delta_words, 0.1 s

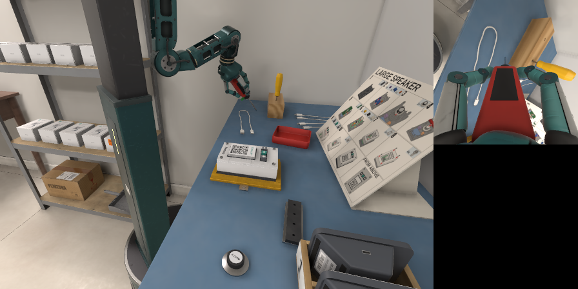R 123 263 976, 57 80 20, 82 -54 -18, 38, tips 0 -32 151, 24 14 151, -19 11 151. Base. Camera 1239, 0 48 88, 100 0 0

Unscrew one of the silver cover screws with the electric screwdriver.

R right 24 down 6 near 37 tipnear 10 ccw 12 tipright 7 close 15t500532485i462478473m535480473 B500500500
